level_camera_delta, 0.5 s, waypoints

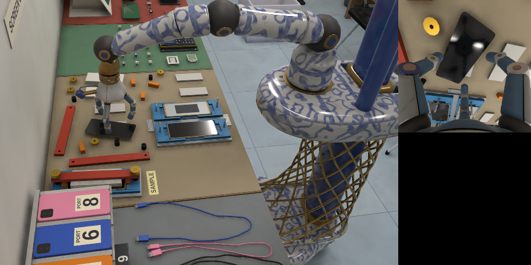R -215 852 1017, 0 100 0, 14 0 99, 90, tips 0 -53 147, 46 26 147, -46 26 147. Base. Camera 892, 4 66 75, 100 -7 0

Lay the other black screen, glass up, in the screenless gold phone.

R501518499500500500500t500500500i500501500m500501500 B500500500
